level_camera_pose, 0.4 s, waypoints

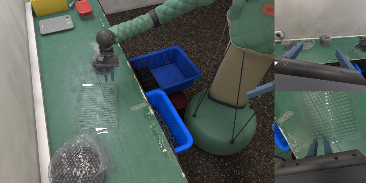R -150 832 755, 2 92 -38, -100 0 -5, 20. L 328 480 325, -93 30 -21, -15 20 97, 110. Camera 1614, -1 78 63, 100 1 0
R462708439502592462400500495020 L582620331407530479485520597110

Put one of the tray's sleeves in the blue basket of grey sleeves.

R465717431502592462400500494020
